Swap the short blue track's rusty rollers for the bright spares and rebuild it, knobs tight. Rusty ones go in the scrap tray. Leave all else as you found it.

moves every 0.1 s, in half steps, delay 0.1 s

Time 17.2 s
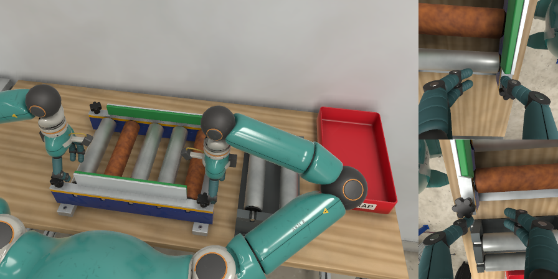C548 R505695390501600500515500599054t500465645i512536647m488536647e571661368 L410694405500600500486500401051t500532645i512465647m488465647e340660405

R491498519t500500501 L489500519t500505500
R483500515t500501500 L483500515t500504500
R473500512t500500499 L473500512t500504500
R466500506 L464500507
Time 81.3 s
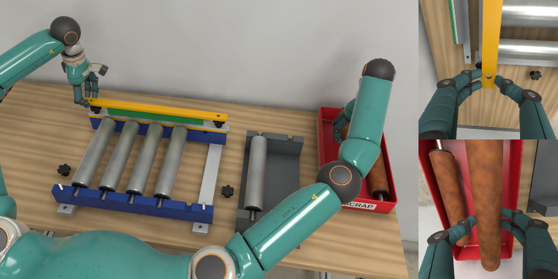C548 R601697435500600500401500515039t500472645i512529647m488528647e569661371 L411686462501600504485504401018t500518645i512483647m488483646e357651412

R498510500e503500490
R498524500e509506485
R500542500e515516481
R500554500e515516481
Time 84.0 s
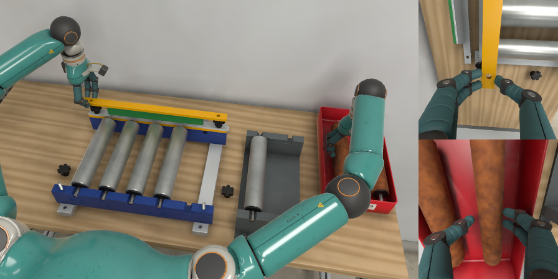C548 R601709434500600501401500515050t500467645i512534647m488534647e573664367 L411686461501600504485505401018t500518645i512483647m488483646e357651412

R465420488t500499501
R434440477
R413470468e522486446
R401492465e522492446
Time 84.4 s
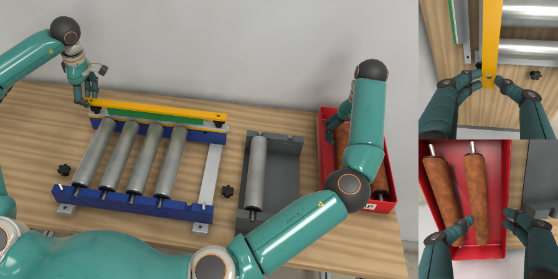C548 R591694431501600501401501515051t500466645i512534647m488534647e574660361 L411686461501600504485504401018t500518645i512483647m488483646e357651412

R395502463498500502500e518500451
R395504463e513502463
R393504464e508498473
R393504464
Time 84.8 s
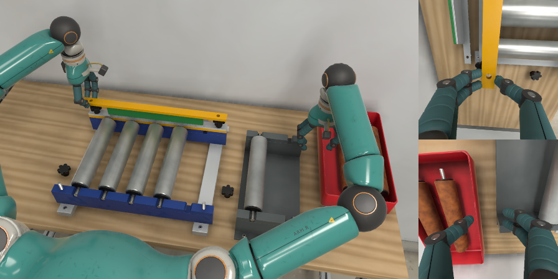C548 R569694423501600501401501515051t500465646i512534647m488534647e577659352 L411686462501600504485504401018t500518645i512483647m488483646e357651412

R393506464
R395506465
R401504467
R412504470
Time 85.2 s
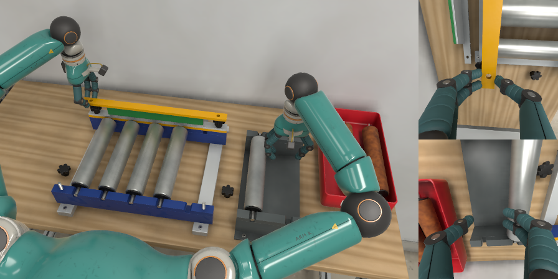C548 R547695416501600501401501515051t500465646i512534647m488534647e577659351 L411686461501600504485504401018t500518645i512483647m488483646e357651412

R432502477
R453502483
R475502492
hold
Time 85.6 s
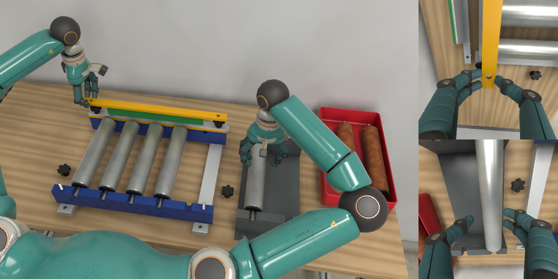C548 R534695411501600500401501515051t500465646i512534647m488534647e576658353 L411686461501600504485504401018t500518645i512483647m488483646e357651412

R500500500
hold
hold
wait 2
R500514498t500498500i500502500m500502500e501496492
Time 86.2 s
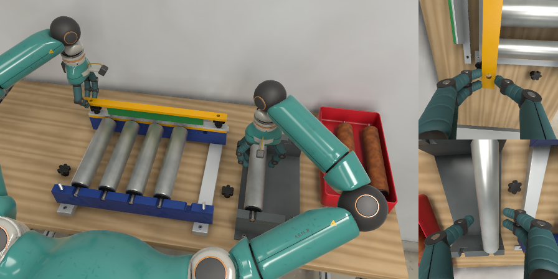C548 R534695411500600500401500515051t500465646i512534647m488534647e576658353 L411686461501600504485505401018t500518645i512483647m488483646e357651412

R498526498
R498536498500498502500
R500540500
R500536500500500500500
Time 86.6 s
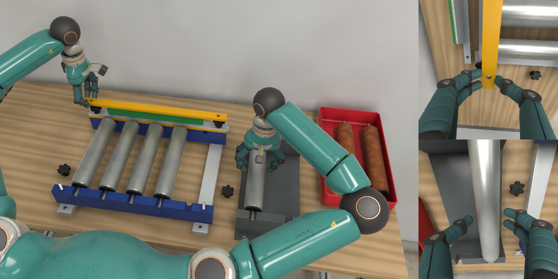C548 R533702411500600500401500514054t500464646i512535647m488535647e577659352 L411686461501600504485505401018t500518645i512483647m488483646e357651412

R500528500
R500516500
hold
hold
